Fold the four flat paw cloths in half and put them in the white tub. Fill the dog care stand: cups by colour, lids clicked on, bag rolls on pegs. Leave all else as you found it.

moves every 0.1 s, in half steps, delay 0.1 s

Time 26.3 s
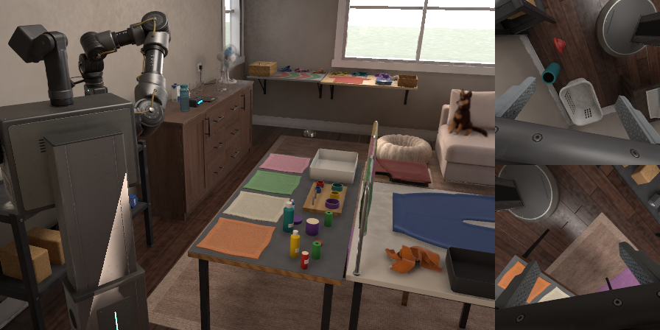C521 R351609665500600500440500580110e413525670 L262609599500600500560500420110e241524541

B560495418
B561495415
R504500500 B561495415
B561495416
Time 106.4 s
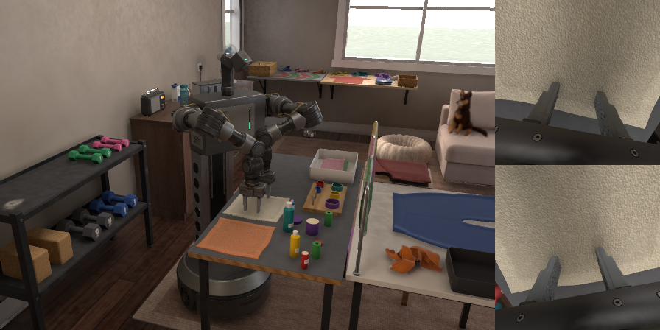C521 R501719682500600500595500469049e459612659 L513719720500600500405500531049e565621731

R500510500 L500510500
R501508502 L500508500
R501508502 L500508500
hold
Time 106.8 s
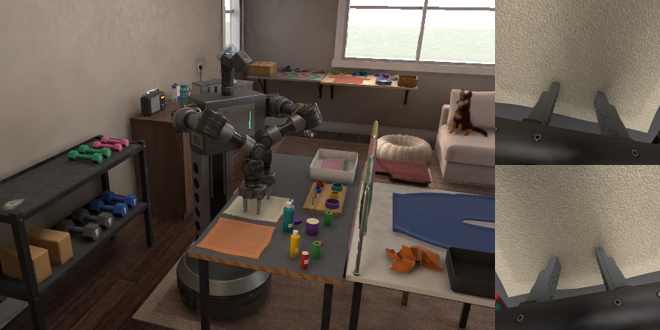C521 R501721682500600500595500469049e459614659 L513721720500600500405500531049e565623731

hold
R500504500500500500493 L500506500500500500493
hold
R501506502500500500493
hold
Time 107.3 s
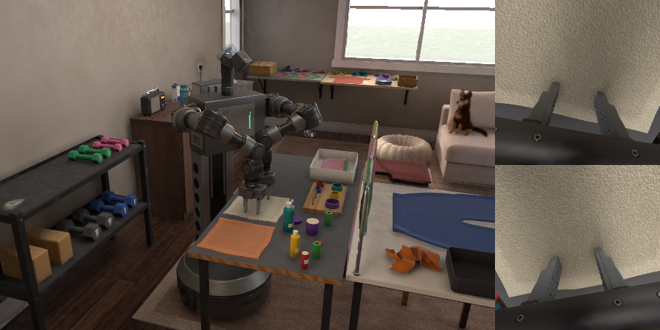C521 R501721682500600500595500469043e460614659 L513721720500600499405500531044e565623731

hold
R500504500502500499491 L500506500501500502492
hold
R500506500
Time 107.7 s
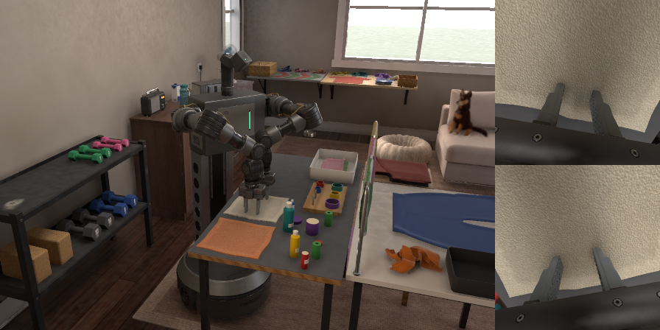C521 R501721682500600500595500469043e460614659 L513721720500600500405500531036e565623731

hold
R500506500500500500493 L501506502500500500492
hold
hold
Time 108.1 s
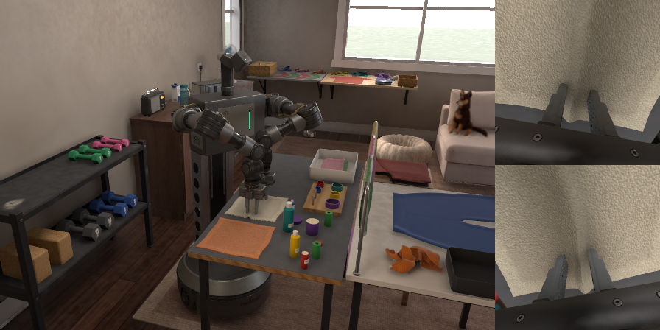C521 R501721682500600500595500469029e459614659 L513721720500600499405500531029e565623731

R500506500500500500491 L500506500502500499492
hold
L500508500
hold
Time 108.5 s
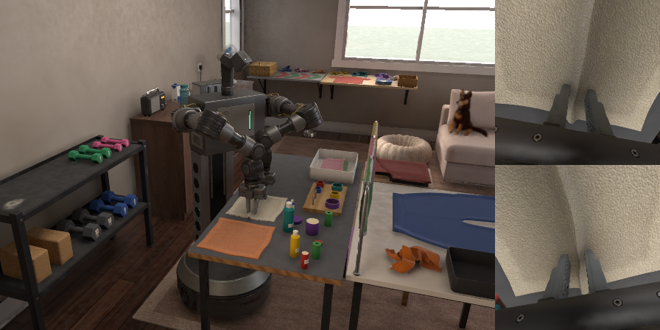C521 R501721682500600500595500469021e459614659 L513721720500600500405500531022e565623731

R500506500500500500493 L500506500500500500491
hold
hold
hold
R500506500500500500492 L500508500500500500493
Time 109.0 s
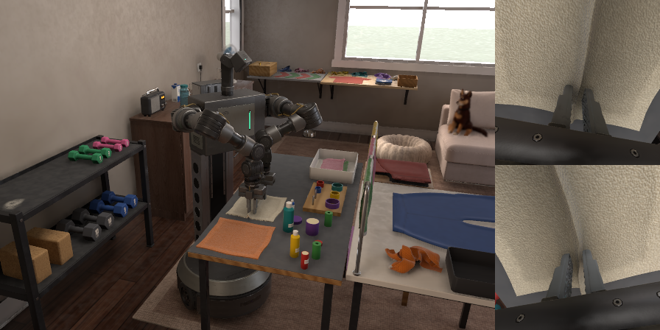C521 R501721682500600500595499469016e459614659 L513721720500600500405500531015e565623731

R500506500500500500492 L500508500500500500493
hold
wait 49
R498494501 L501494502
R498480501 L501480502
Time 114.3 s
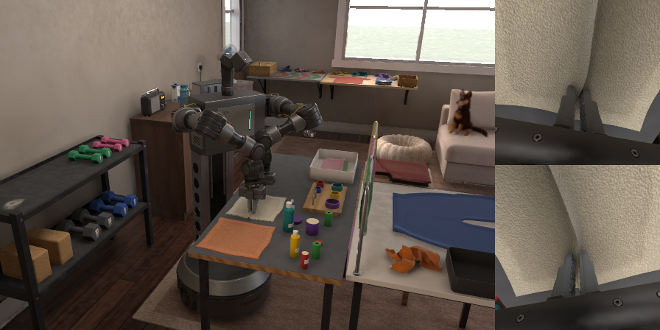C521 R501721682501600500595499469008e459614659 L513721720500600500405501531008e565623731

R500464500 L498466501
R500452500e489448508 L498454501
R500448500 L500448500
R498450501 L500448500
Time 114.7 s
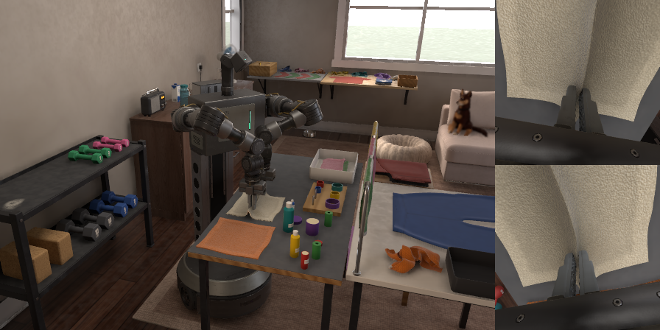C521 R501714682501600500595499469006e458608659 L513714720500600500405500531007e566618732

R500450500 L500450500
R499450498 L500450500
R500450500 L500450500
R500450500 L501450502e503448519
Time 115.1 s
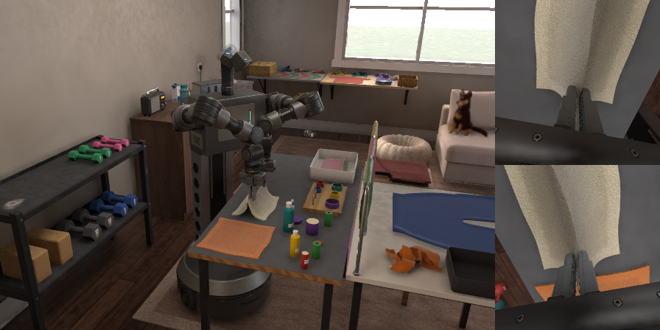C521 R501703682501600500595499469006e455600661 L513703720500600500405500531007e566609734

R500450500 L500450500e502446520
R500448500 L500448500e503448521
R500446500 L498448501e503450521
R500444500 L500446500
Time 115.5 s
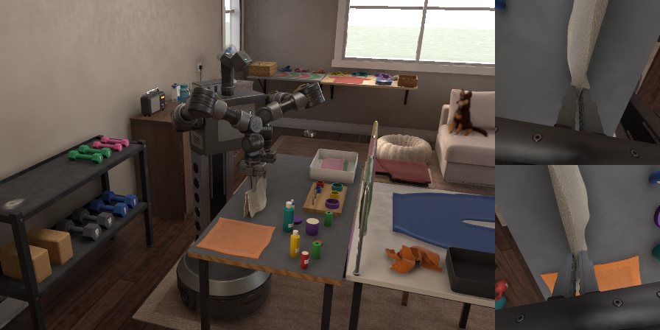C521 R501692682501600500595499469006e451592663 L513692720500600500405500531007e567600738

R501442502e480448522 L500442500
R501446502 L503444501500502500500
R506454506501510502500 L521454500500510500500
R513466511501520502500 L538468499500520500500
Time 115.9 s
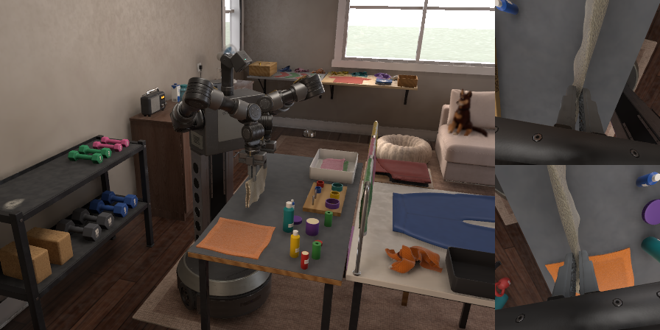C521 R501680682501600500595499469006e448583666 L514680720500600499405500532007e567591742

R521476514500526500500 L552476499501526502500
R521480514500528500500 L556482499500528500500
R520486516500530500500 L558486498500528500500
R519492519500530500500 L555492497502530499500
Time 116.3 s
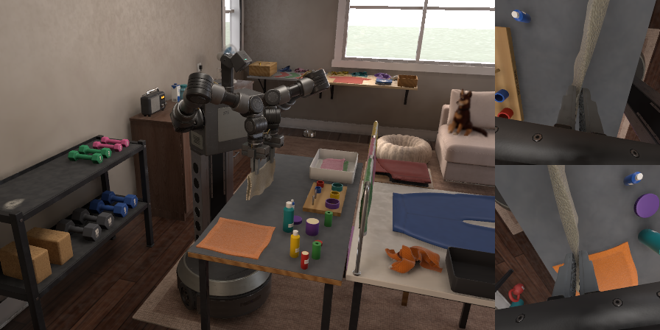C521 R504674684500600500589500454006e449580669 L523674720499600499411500547007e574587749

R522496520500530500500 L556496494502530499500
R524496519500530500500 L558498493499530498500
R525498521500530500500 L556496494499530498500e524484535
R524496523500530500500 L554494495500530500500e516474537
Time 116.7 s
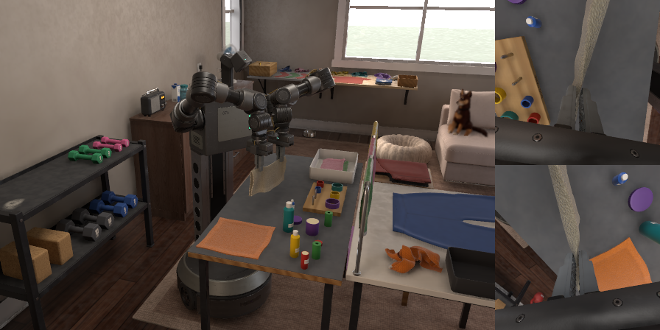C521 R509672688500600500576500436006e453580671 L534672719500600500423500564007e582587755

R524494523500530500500 L553494494500530500500e509468538
R524494523500530500500 L552496490500530500500e511474533
R527496524500530500500 L553496489499530498500
R530496525500530500500 L553496489499532498500
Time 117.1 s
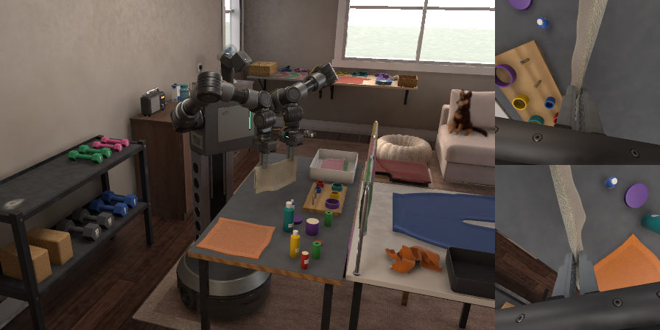C521 R514670693500600500561500421006e458580674 L545671718500600500439500579007e585583762

R530498525500530500500e526492522 L551496488500530500500
R530496525500530500500 L549496489500530500500
R531496527500530500500 L548494488499530498500
R531496527500530500500 L544496489499530498500
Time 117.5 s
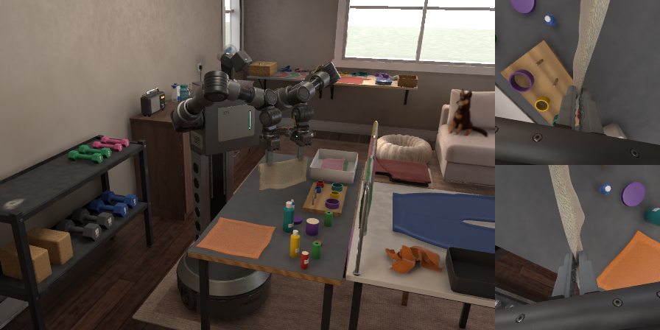C521 R520669698500600500542500409006e465580678 L556669715500600500457500590007e588582766

R526498522500524500500 L535498490500524500500
R519498515499518498500 L527498492500518500500
R509500509 L516500496
hold
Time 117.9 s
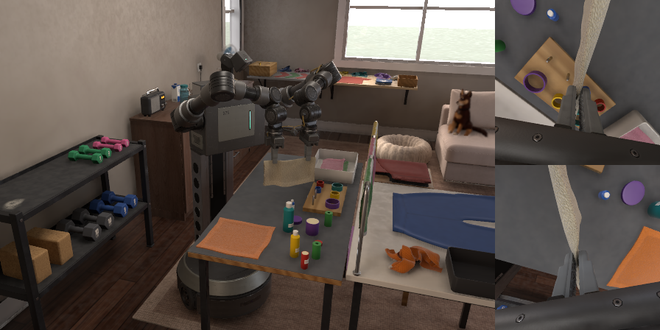C521 R526668703500600500526500403006e470581681 L564668713500600500474500597007e589582767

hold
L497502499500502500500
hold
L500502500
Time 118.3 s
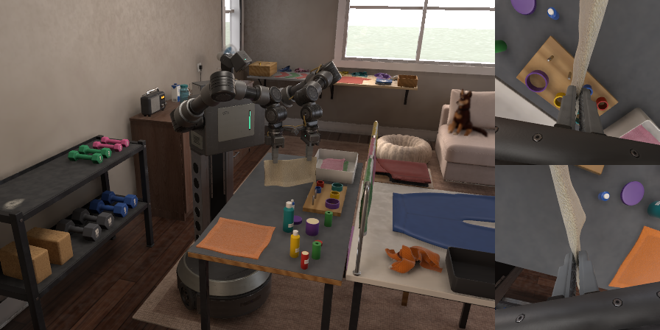C521 R526668703500600499525499403006e470581681 L565668713500600500475500597007e589582768

hold
hold
B500500502
B500500509
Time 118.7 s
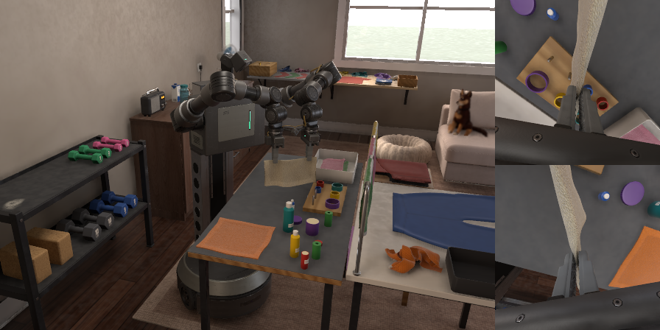C521 R526668703500600499525499403006e470581681 L565668713500600500476500597007e589582768

B500500519
B500500529
L502502504 B500500538
L502502504 B500500547
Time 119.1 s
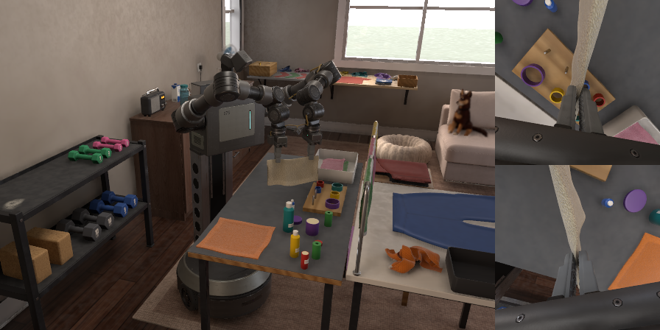C521 R531668707500600499531499405006e479581682 L569668719500600500470500595007e591582778

R501502502 L502502504500498500500 B500500554
R501502502 B500500562
B500500568
B500500574
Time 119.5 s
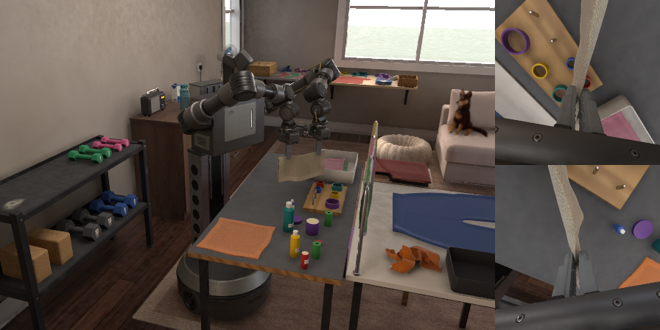C521 R543668718500600500544499410006e493581685 L579668736500600500456500590007e592582794

B500500576
R499502503500500500495 B500500580
L498500501 B500500582
B500500583
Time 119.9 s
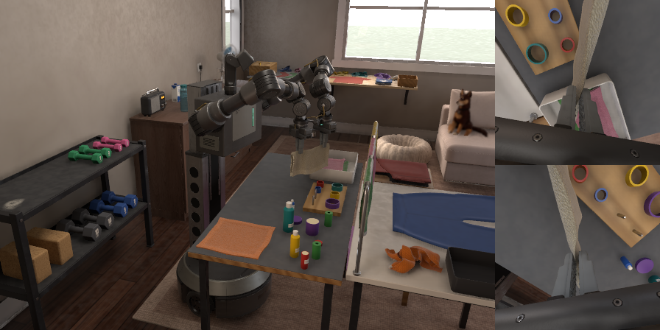C521 R558668738500600500563499423006e517581695 L589668764500600500437500577007e589582824

B500500582
B500500580
B500500576
B500500573
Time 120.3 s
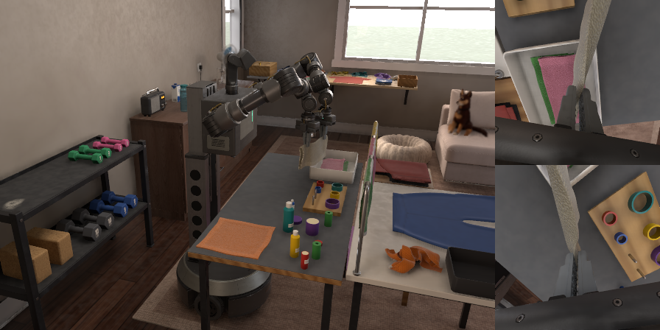C521 R569668764500600500580499440004e539581711 L593668796500600500420500560007e578582854

B500500567
B500500561
R501502497 B500500554
L501502497 B500500545
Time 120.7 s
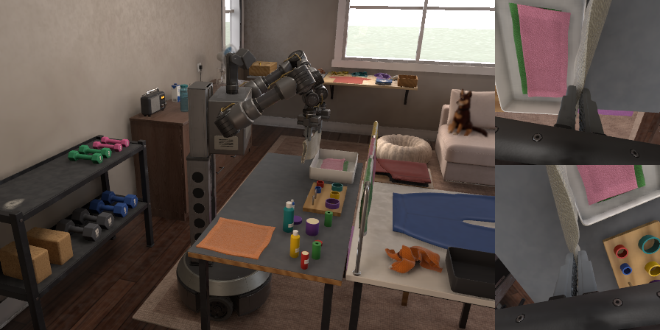C521 R573668786500600500590499457004e554581729 L590668822500600500409500542007e563582876

B500500537
B500500527
R499502498 L499502498 B500500517
R498502496 L500502496 B500500508
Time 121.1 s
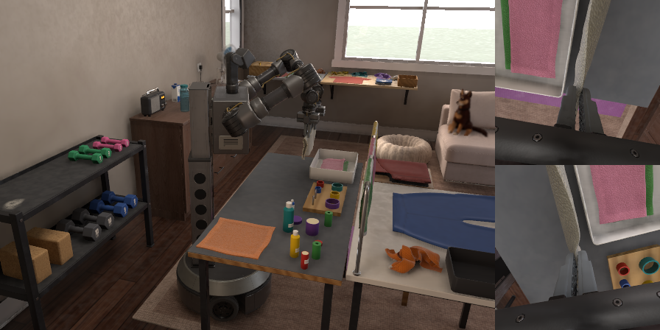C521 R573668798501600500595499468004e561581740 L586668836500600500405500532007e553582887

hold
hold
hold
hold
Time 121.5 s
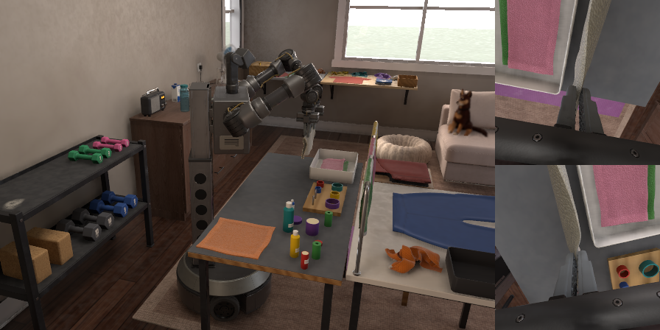C521 R573668799501600500595499469004e562581741 L585668837500600500405500530007e552582888

hold
hold
hold
hold
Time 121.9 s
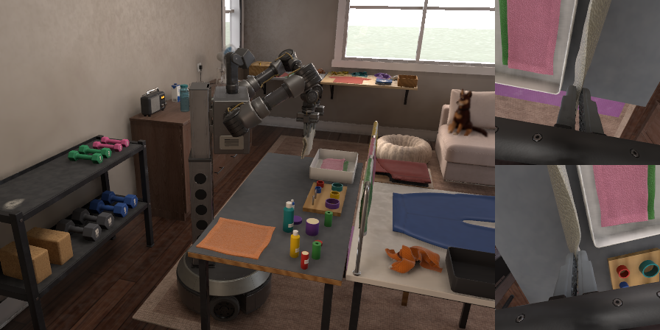C521 R573668799501600500595499469004e562581741 L585668837500600500405500530007e552582887

hold
hold
hold
hold
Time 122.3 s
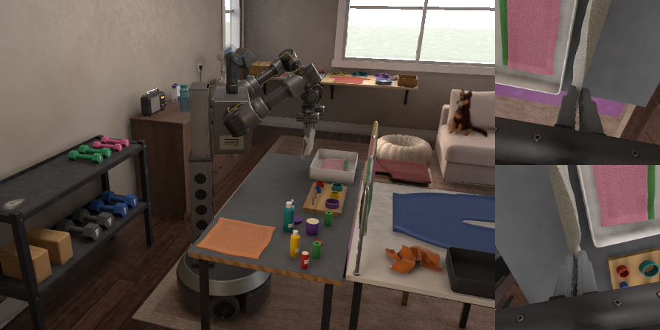C521 R573668799501600500595499469004e562581741 L585668837500600500405500530007e552582887

hold
hold
hold
hold
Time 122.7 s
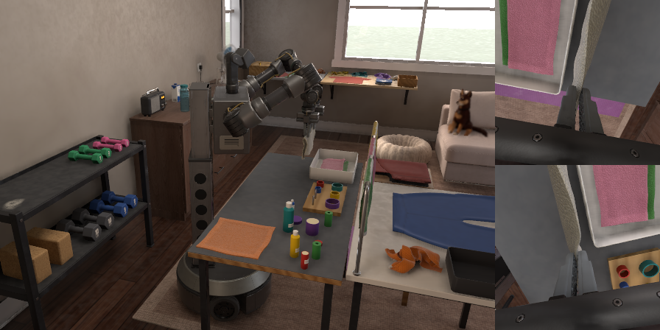C521 R573668799501600500595499469004e562581741 L585668837500600500405500530007e552582887

hold
hold
hold
hold
